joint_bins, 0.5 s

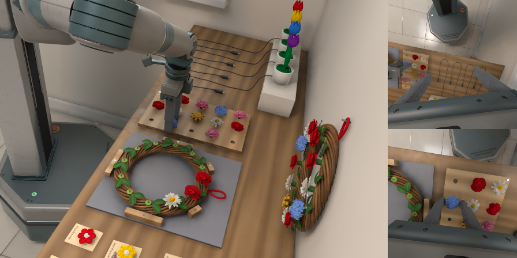R joints -49 122 31 133 -90 60 -96, 432 -351 21, 0 0 -100, 34 94 -1, 50. L joints 121 16 -86 107 -57 93 -87, 441 -10 313, 0 0 -100, 0 100 0, 128. Torso joints 586. Camera 346 -1194 728, 14 75 -65, 99 -8 12

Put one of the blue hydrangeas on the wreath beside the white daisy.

128 128 128 127 129 128 127 48 128 128 128 128 128 128 128 255 128
